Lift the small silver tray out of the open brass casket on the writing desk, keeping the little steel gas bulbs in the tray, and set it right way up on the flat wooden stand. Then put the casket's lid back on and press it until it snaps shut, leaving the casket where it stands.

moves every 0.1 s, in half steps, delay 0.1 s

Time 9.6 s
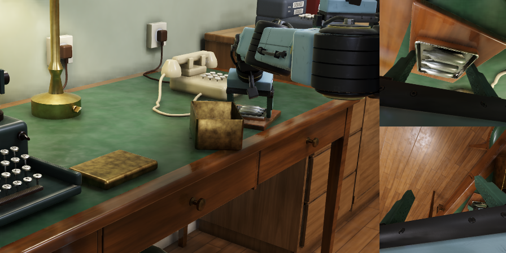C517 R586564595500600500401500484110e656521573 L544615656510589544403499523096e541553558

L498502499
L498500499
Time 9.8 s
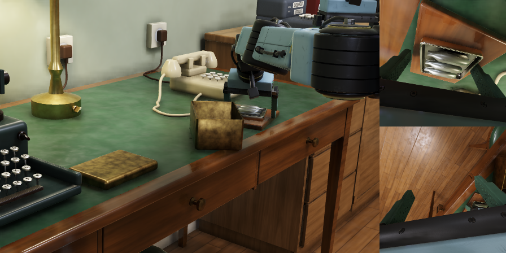C517 R586564595500600500401500484110e656521573 L544615656510589544403500523109e541553558

L498486499
L497466497
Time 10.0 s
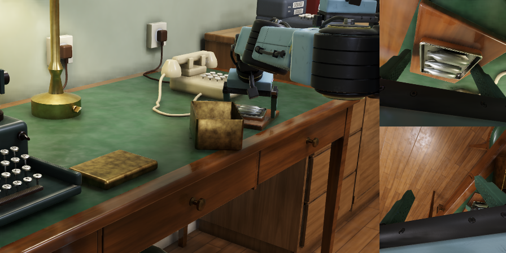C517 R586564595500600500401500484110e656521573 L544614656510589544403500523109e540552558

L493438489498504500500e456446489
L483422475497506503500e440428483
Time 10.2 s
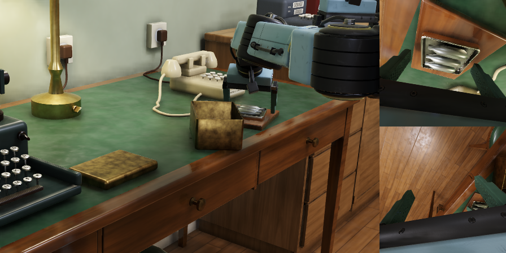C517 R585564595500600500401500484110e656521573 L543608655511589544403500524109e535547557

L463430452497508503500e411422467
L447452429494510501500e395434446
